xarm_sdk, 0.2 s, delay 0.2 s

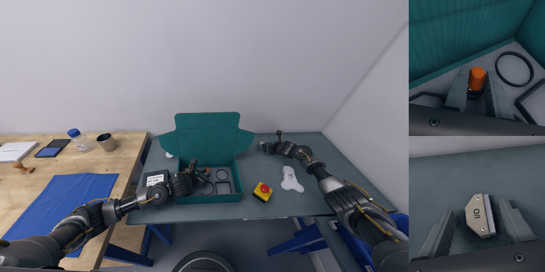R 755 -357 871, 76 22 -62, 28 -96 0, 56. L 525 7 896, 67 -51 -54, -61 -80 0, 21. Base. Camera 132 3 1525, 72 3 -69, 4 -100 0
right.set_servo_cartesian([754.9, -356.8, 870.9, 180.0, -52.0, 16.1])
right.set_gripper_position(433)
left.set_servo_cartesian([524.9, 7.1, 895.6, -179.7, -57.4, -37.5])
left.set_gripper_position(159)
base.move(0.0, 0.0, 0.0)

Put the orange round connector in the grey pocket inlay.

right.set_servo_cartesian([755.4, -357.6, 870.9, 179.9, -52.0, 16.1])
right.set_gripper_position(155)
left.set_servo_cartesian([524.9, 7.0, 894.5, -179.7, -57.4, -37.5])
left.set_gripper_position(244)
